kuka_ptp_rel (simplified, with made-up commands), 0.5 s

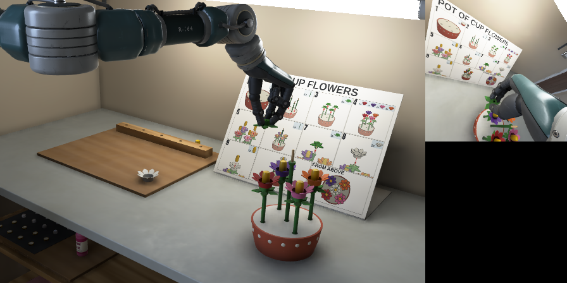R joints 87 115 -87 85 82 -55 16, 288 -725 238, 0 0 -100, 73 -68 0, 7, tips 15 36 125, 24 57 126, 6 58 125, -10 43 56, -22 42 51. Torso joints 754. Base. Camera -699 -898 543, 90 26 -34, 29 -96 3

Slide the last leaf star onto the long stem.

PTP_REL {A1 2.56, A2 1.83, A3 1.22, A4 -14.67, A5 9.49, A6 -2.32, A7 -20.18}
GRIP(0.0)
